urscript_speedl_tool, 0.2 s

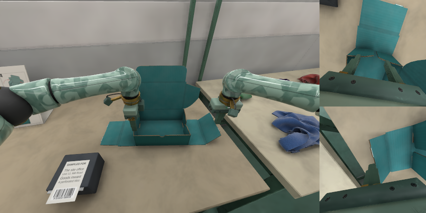R 270 409 369, 1 100 1, -100 1 0, 0. L -108 394 354, -1 100 1, -1 -1 100, 69. Base. Head 0 41. Camera 1282, 0 65 76, 100 0 0

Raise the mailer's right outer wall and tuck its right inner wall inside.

speedl(in_tool([-0.003, -0.073, -0.005, 0.00, 0.00, 0.00]), a=5) # right
rq_move(255) # right
speedl(in_tool([0.000, 0.000, 0.000, 0.00, 0.00, 0.00]), a=5) # left
rq_move(93) # left
set_base([0.000, 0.000, 0.00])
set_head([0.00, 0.00])
